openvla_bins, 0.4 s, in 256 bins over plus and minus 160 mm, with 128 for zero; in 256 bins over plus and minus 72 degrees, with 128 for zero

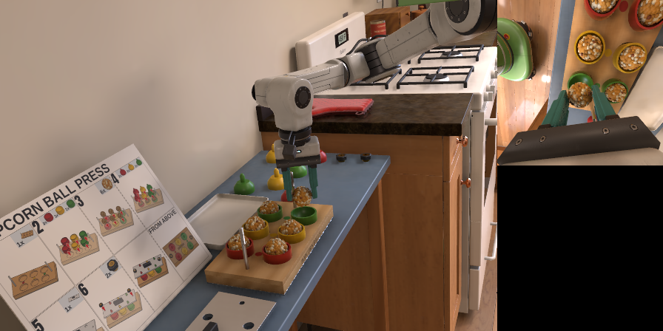R 118 60 1180, 14 92 36, -99 11 8, 45. Base. Camera 598, -14 -92 -36

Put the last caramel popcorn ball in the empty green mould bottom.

128 131 130 128 128 128 114 128 128 128
